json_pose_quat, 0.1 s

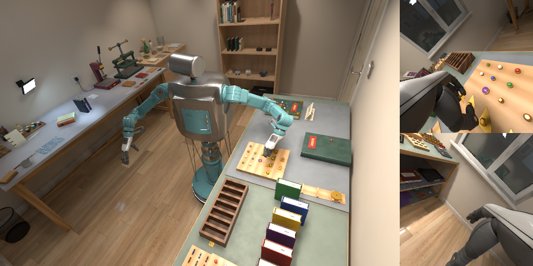R 464 -326 128, 0 0 -100, 100 0 0, 96, tips 15 -12 123, 21 106 124, 4 106 125. L 217 485 88, 2 0 -100, -92 39 -2, 16, tips 18 -26 106, 17 -69 107, 6 -44 74. Base. Camera 1102 554 1014, -67 -38 -63, -37 92 -15
{"right": {"position": [0.464, -0.326, 0.128], "rotation": [0.000, 0.707, 0.707, 0.000], "gripper": 0.096, "thumb": [0.015, -0.012, 0.123], "index": [0.021, 0.106, 0.124], "middle": [0.004, 0.106, 0.125]}, "left": {"position": [0.217, 0.485, 0.088], "rotation": [0.008, -0.550, 0.835, -0.007], "gripper": 0.016, "thumb": [0.018, -0.026, 0.106], "index": [0.017, -0.069, 0.107], "middle": [0.006, -0.044, 0.074]}, "base": [0.000, 0.000, 0.000]}

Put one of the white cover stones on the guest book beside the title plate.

{"right": {"position": [0.464, -0.326, 0.129]}, "left": {"position": [0.256, 0.433, 0.085], "rotation": [0.009, -0.441, 0.897, -0.014], "middle": [0.006, -0.044, 0.073]}, "base": [0.000, 0.000, -0.001]}
